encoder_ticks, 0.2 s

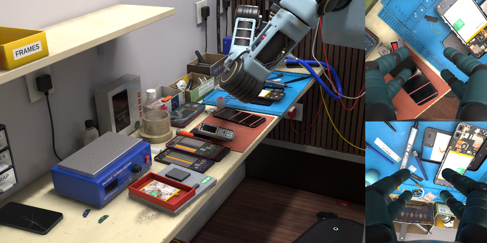R joints 46 35 -59 113 52 -96 -56, 438 -97 126, 15 9 -98, -49 87 0, 42, tips 19 -29 132, 19 29 132, -19 29 131, -19 -30 131. L joints 25 31 -44 122 -144 100 -65, 411 100 111, 22 -13 -97, -51 -86 0, 46, tips 18 31 131, 19 -31 131, -19 -31 131, -19 31 131. Torso joints 690. Base. Camera -528 1255 645, 66 -62 -42, -70 -71 -5
2573,2449,1371,3338,2643,957,1408,42,19,-29,132,19,29,132,-19,29,131,-19,-30,131,2330,2405,1547,3439,415,3182,1314,46,18,31,131,19,-31,131,-19,-31,131,-19,31,131,690,0,0,2048

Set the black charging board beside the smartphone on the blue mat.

2573,2448,1371,3338,2643,956,1409,42,19,-29,132,19,29,132,-19,29,131,-19,-29,131,2330,2405,1547,3439,415,3181,1314,46,18,31,131,19,-32,131,-19,-32,131,-19,31,131,690,0,0,2048
